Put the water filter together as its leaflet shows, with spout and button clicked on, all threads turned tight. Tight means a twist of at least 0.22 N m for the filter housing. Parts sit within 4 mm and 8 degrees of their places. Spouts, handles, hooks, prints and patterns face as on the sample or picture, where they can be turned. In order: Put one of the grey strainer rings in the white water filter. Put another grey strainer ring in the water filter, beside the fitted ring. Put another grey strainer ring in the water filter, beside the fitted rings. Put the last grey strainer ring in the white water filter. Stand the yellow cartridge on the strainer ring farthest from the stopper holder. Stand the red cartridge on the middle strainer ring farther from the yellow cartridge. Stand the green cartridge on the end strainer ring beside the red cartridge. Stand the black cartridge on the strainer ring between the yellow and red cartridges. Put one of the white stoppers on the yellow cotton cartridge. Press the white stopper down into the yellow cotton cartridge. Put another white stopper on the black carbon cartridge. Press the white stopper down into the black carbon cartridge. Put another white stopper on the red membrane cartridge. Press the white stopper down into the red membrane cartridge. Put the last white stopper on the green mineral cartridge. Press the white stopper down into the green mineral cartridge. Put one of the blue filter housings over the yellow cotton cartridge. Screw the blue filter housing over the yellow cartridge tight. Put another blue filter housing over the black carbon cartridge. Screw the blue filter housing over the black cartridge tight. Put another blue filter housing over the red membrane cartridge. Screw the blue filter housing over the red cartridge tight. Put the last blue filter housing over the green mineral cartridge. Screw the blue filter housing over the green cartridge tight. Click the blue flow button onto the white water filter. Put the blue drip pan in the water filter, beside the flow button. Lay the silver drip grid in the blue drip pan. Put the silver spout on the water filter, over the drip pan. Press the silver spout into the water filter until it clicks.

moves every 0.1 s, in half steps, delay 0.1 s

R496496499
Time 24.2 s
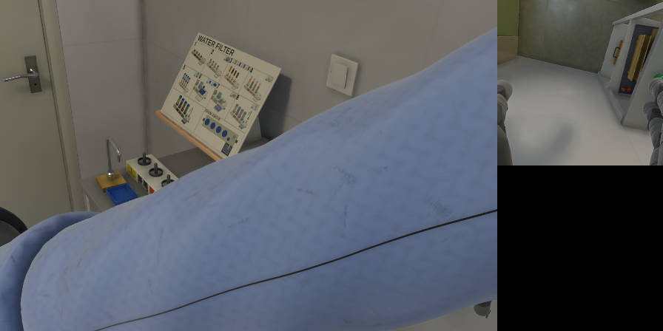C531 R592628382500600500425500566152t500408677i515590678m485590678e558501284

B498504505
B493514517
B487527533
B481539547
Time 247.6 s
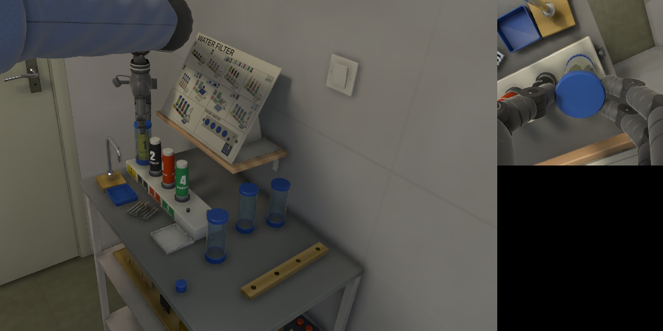C531 R427657568500600500492500600049t500462677i515533678m485533678e462551467

R496488499500578500500t500509498i500493498m500493498
R496488499502538498500t500501500i500501500m500501500e489496506
R496484499502510498500t500499500i500502500m500502500e491484509
R496478499t500498500i500503500m500503500
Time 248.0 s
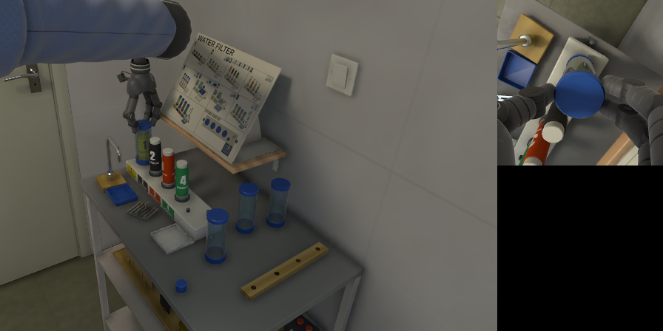C531 R427657568500600500544500590050t500461677i515534678m485534678e462553467

R496482497500472500500t500497500i500504500m500504500
R494492497500432500500t500496500i500506500m500506500
R494498499500404500500t500498500m500505500
R496498499500396500500
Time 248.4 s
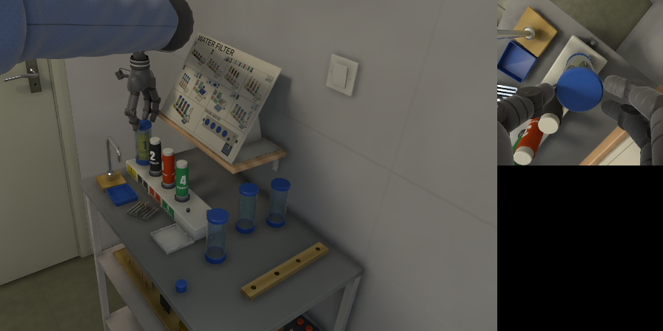C531 R427654568500600501524499597058t500457677i515538678m485538678e463550467

R498496498498396498500i500502500
R497496495500396498500t500501500e486474512
R496496497500398500500
R498496498500398500500
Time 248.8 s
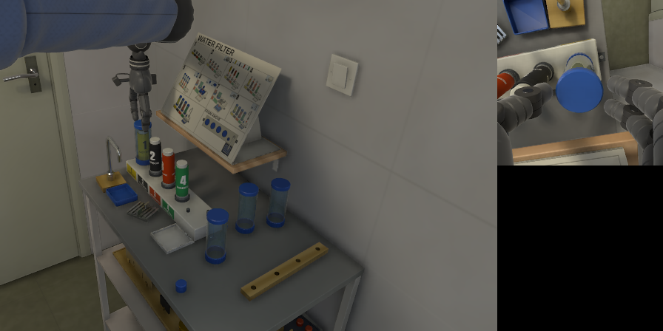C531 R427654568501600500451500587062t500456677i515541678m485541678e462545468

R496498497500396500500
R496498497500394500500
R498496500500392500500e485470508
R496498497500392498500
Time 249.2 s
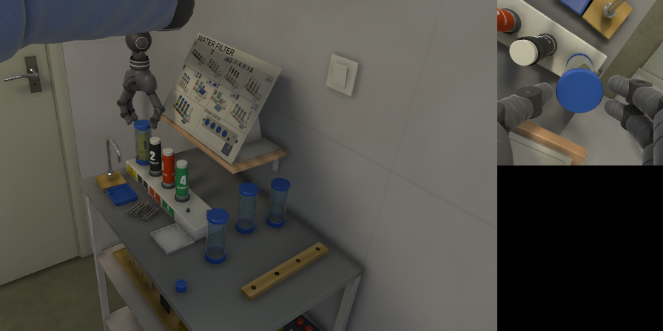C531 R427654568500600501404500529062t500457677i515541678m485541678e462540469

R496494497500392498500
R496496497500392500500
R498496498500392500500
R499498496500392500500e478466511
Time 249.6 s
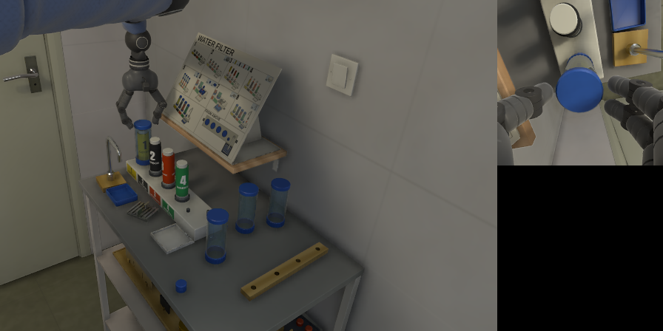C531 R427654568500600501412500452062t500457677i515541678m485541678e461532470

R498496498500388498500
R498496498500386498500
R496498497500386500500
R498496498500388500500
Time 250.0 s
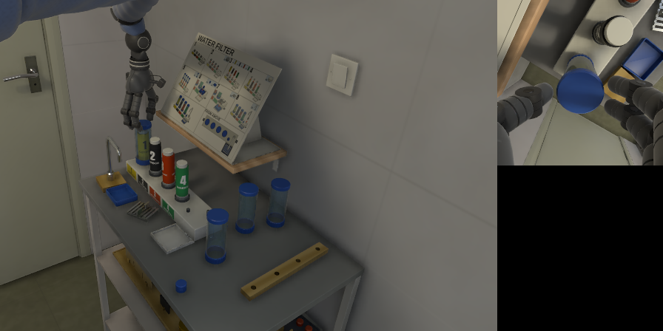C531 R427654568500600500474501403062t500457677i515541678m485541678e458523471

R498496498500388500500
R496498497500386500500
R498498498500386500500
R498496498500388498500
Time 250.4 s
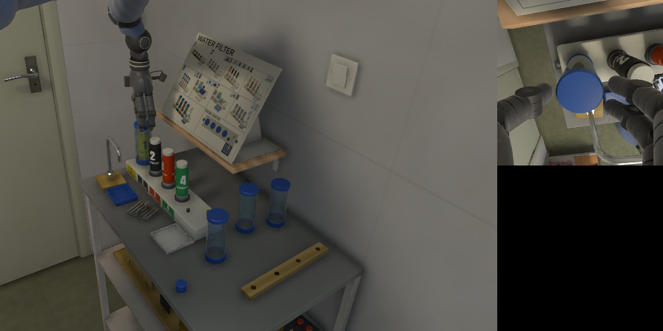C531 R427654568500600500554500416062t500457677i515541678m485541678e453515472

R496496497500386500500e456466508
R498500498500410500500
R498506498500454500500
R498510498t500506500i500495500m500495500e499528504
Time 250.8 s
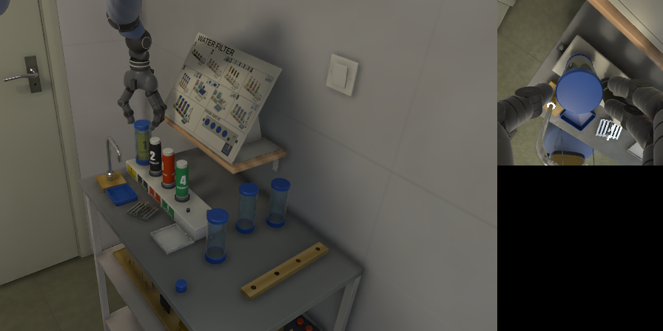C531 R427654568501600500597499477062t500457677i515541678m485541678e446507473

R498510500e506534503
R498506498t500506500i500495500m500495500e508530501
Rt500501499i500495500m500495500e506526501
R498498498500502500500i500495500m500495500
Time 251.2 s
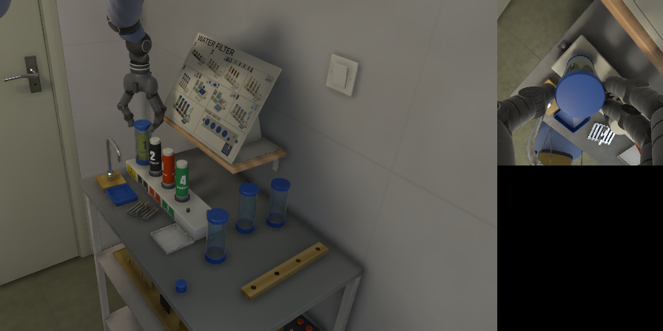C531 R427657568500600500599500483053t500461677i515537678m485537678e448509473

R498498498500502500500i500495500m500495500e502526502
Rt500505499i500498499m500498499e502524502
R496498497500502500500t500513497i500493498m500493498
Rt500521495i500488497m500488497
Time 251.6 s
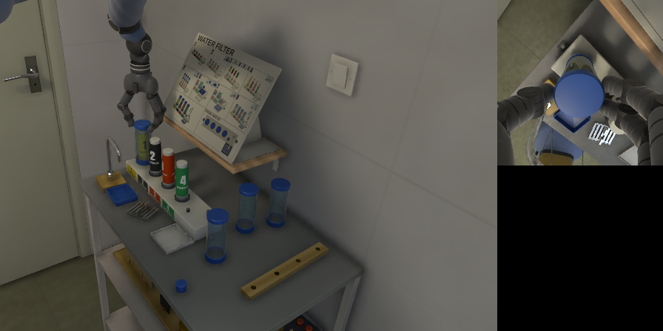C531 R427657568500600500598500482051t500460676i515534678m485533678e450512473

Rt500521494i500485496m500486496
Rt500521495
R498496498500524500500m500485496
R498496500500568500500
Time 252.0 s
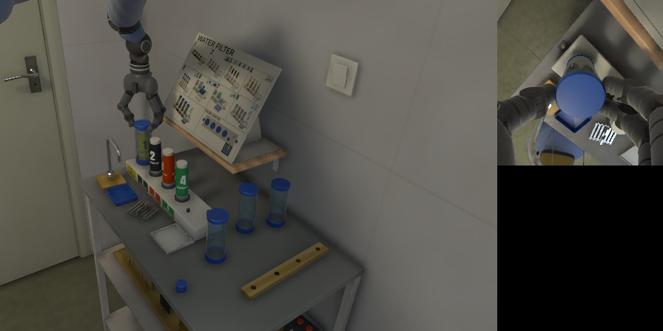C531 R427657568500600500598500481048t500463676i515534678m485533678e450512473

R498496500500602500500
R498496498500614500500
R498496498500614498500
R498494498500614498500
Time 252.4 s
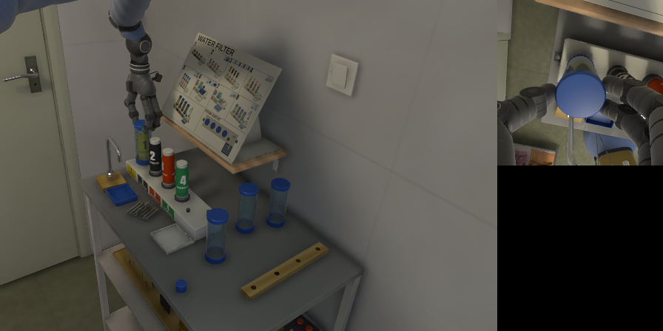C531 R427657568500600500568500427048t500463676i515534678m485533678e455519472

R498494500500614500500
R498494498500614500500
R498494498500614500500
R498494498500612500500
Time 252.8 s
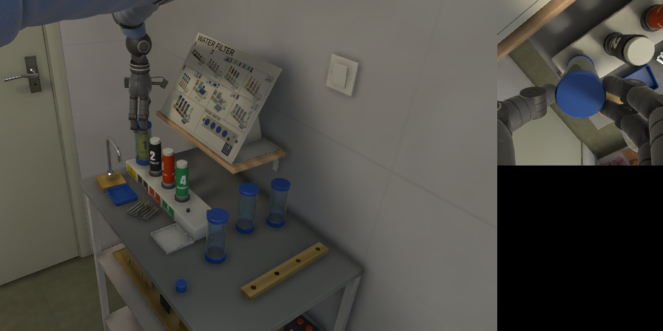C531 R427657568500600500492500400048t500463676i515534678m485533678e459529471

R498494498500608500500
R498494498500608500500e492536501
R496492497500608500500
R496492497500608500500
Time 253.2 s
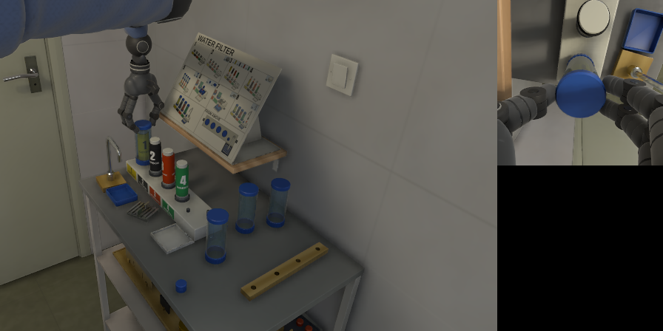C531 R427657568500600500423500436048t500463676i515534678m485533678e461537469

R496492497500608500500
R496492497500606500500
R496492497500604500500
R496492497500604500500e484524502
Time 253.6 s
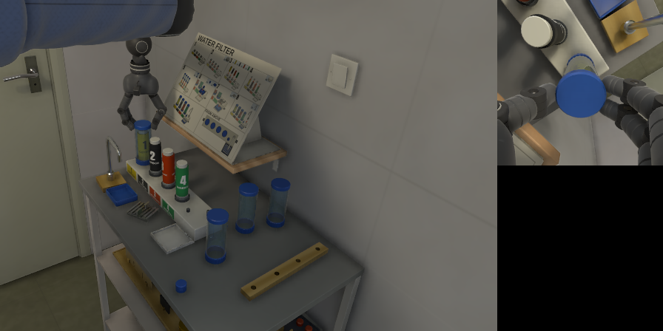C531 R427657568500600500400500510048t500463676i515534678m485533678e462544468

R496492497500604500500e484520502
R496492499500604500500
R496492499502604500500
R496490499502604500500
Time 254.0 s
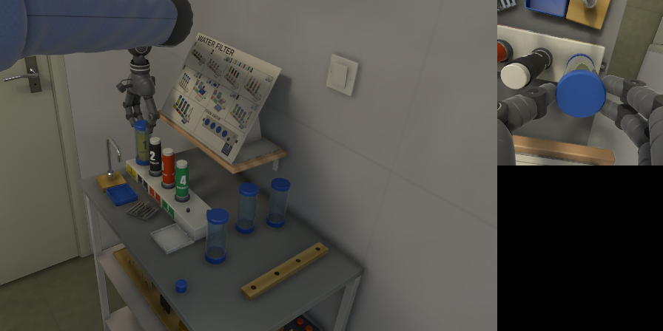C531 R427657568500600500434500575048t500463676i515534678m485533678e462549468

R496490499500604500500
R496490499500602500500
R496490499502602500500e490510502
R496490499502592500500t500514497i500489498m500490498e489500506
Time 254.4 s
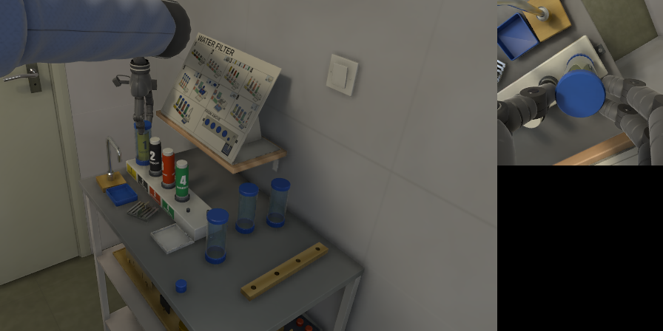C531 R427658568500600500504500600048t500463677i515534678m485533678e461554467

R496490501502556500500t500504499i500497499m500497499e489490506
R496486501502520500500t500499500i500501500m500501500e491488507
R496482499t500498500i500503500m500502500e491490509
R496482499500490500500t500498500i500504500m500504500e489488506
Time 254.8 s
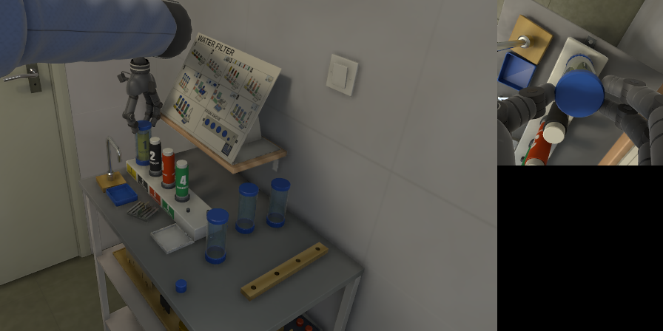C531 R427657568500600500546500589051t500461677i515534678m485534678e462553467

R496488497500454500500t500497500i500506500m500505500
R496494497500416498500t500496500i500505500m500506500
R498498498500398498500t500498500
R498498498500396500500i500502500
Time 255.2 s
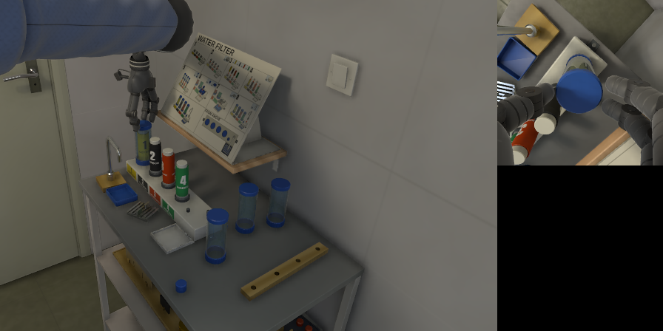C531 R427655568500600501516499599059t500457677i515540678m485539678e462550467

R498496498498398500500
R496498497498396500500e483474508
R496496497500396500500
R498496498500396498500
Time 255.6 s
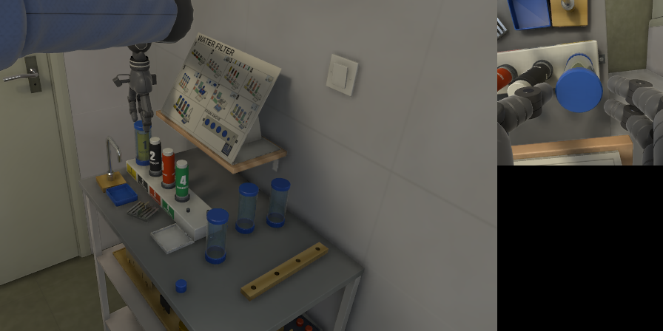C531 R427655568500600500444500583062t500456677i515541678m485541678e462545468

R497498495500396500500
R496498497500394500500
R498496498500392500500e485468508
R496496497500392498500
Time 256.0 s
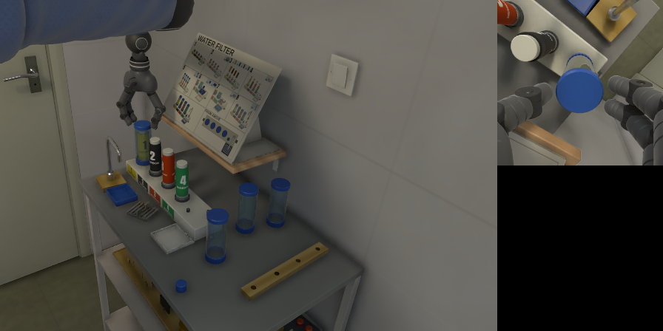C531 R427655568500600500402500521062t500456677i515541678m485541678e462540469

R498494498500392498500
R498498498500392500500
R498496498500392500500
R499498496500390500500
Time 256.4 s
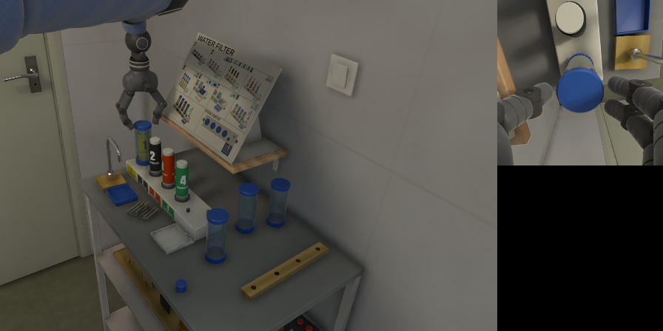C531 R427655568500600500416500445062t500456677i515541678m485541678e461532470

R498496498500388498500
R496498497500386498500e472464512
R496496499500386500500
R498496498500386500500
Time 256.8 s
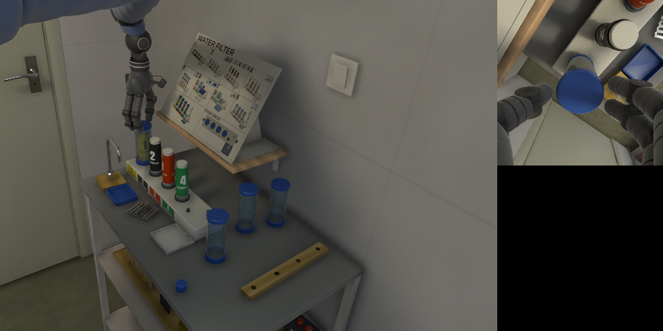C531 R427655568501600500483501401062t500456677i515541678m485541678e458524471

R498496498500386500500
R496498497500386500500
R498498498500386500500
R498496498500388500500e458462508
